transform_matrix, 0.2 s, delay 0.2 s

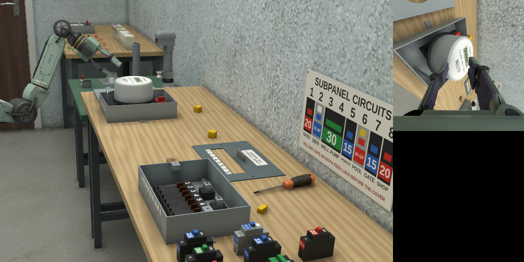R 920 -79 1004, 61 -52 -60, 47 -38 80, 43. Base. Camera -62 -1856 1473, 59 73 -34, 79 -62 3
matrix: 0.642 0.471 0.605 0.920 0.767 -0.377 -0.519 -0.079 -0.017 0.797 -0.603 1.004; gripper: 0.043
base: 0.000 0.000 0.000

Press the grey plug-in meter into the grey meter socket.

matrix: 0.482 0.634 0.605 0.950 0.876 -0.336 -0.346 -0.114 -0.016 0.697 -0.717 1.003; gripper: 0.000
